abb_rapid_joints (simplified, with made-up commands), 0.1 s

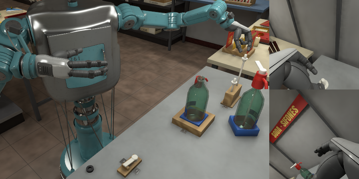R joints 57 34 -21 109 -86 57 -113, 502 -72 426, -25 96 -10, 97 25 -4, 96, tips 15 -12 123, 21 106 124, 4 106 125. L joints -21 71 54 98 48 -76 80, 431 678 269, 52 -9 -85, -18 -98 0, 15, tips 15 -26 124, 15 -68 125, 6 -44 75. Torso joints 290. Base. Camera 1045 -221 690, -74 39 -56, 47 88 -1
T_ROB_R: MoveAbsJ [57.2,34.1,-20.5,108.7,-86.4,57.2,-112.8], v10, fine, tool0;
T_ROB_R: g_MoveTo 96.0;
T_ROB_R: Set_thumb [15.0,-12.0,123.1];
T_ROB_R: Set_index [21.2,105.6,124.3];
T_ROB_R: Set_middle [4.0,106.3,125.3];
T_ROB_L: MoveAbsJ [-20.7,71.2,53.8,98.3,48.4,-75.7,80.5], v10, fine, tool0;
T_ROB_L: g_MoveTo 15.1;
T_ROB_L: Set_thumb [14.8,-25.7,124.4];
T_ROB_L: Set_index [15.3,-68.0,125.5];
T_ROB_L: Set_middle [6.3,-43.7,74.6];
Set_torso [289.9];
Set_base [0.0,0.0,0.0];

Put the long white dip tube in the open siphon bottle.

T_ROB_R: MoveAbsJ [57.3,34.1,-20.5,108.7,-86.4,57.3,-112.7], v10, fine, tool0;
T_ROB_L: MoveAbsJ [-22.4,72.2,50.2,97.0,47.8,-71.0,83.6], v200, fine, tool0;
T_ROB_L: g_MoveTo 15.4;
T_ROB_L: Set_thumb [14.7,-25.6,124.5];
T_ROB_L: Set_index [14.6,-67.8,125.3];
T_ROB_L: Set_middle [6.2,-43.6,74.7];
